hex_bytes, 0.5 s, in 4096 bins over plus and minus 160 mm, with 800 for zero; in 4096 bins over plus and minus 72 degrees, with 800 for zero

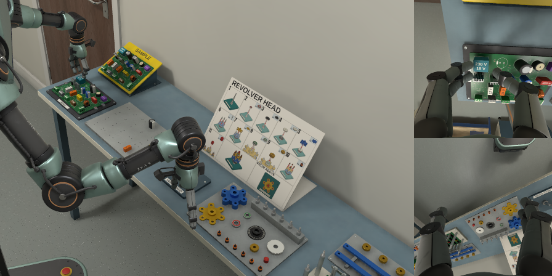R -1 1001 930, 0 100 0, -30 0 95, 126, tips 0 -75 146, 12 74 147, -12 74 147. L -473 1188 1834, -2 100 2, 68 3 -73, 34, tips 0 26 146, 12 -25 147, -12 -25 147. Base. Camera 1245, 4 64 77, 100 -6 0

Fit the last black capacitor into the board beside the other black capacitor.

7FE8028008008008000008008008008008008008008008008BBDE279E80780C9CDC488007F380580080080080080C804800800800
